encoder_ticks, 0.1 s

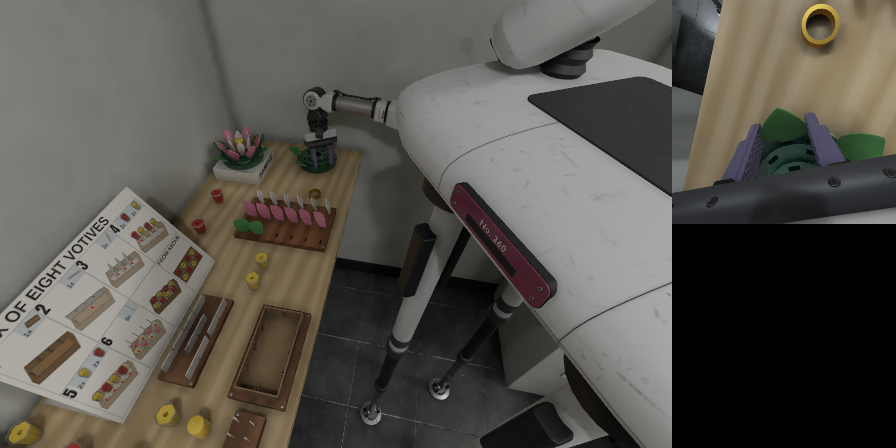R joints 21 86 -88 73 97 -101 -127, 776 170 55, -26 -1 -97, -2 100 -1, 46. Torso joints 662. Base. Camera -153 407 768, 65 -20 -74, -30 -95 0
2281,3025,1049,2883,3155,904,604,46,662,0,0,2048

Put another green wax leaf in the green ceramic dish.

2281,3021,1047,2883,3151,907,602,43,662,0,0,2048
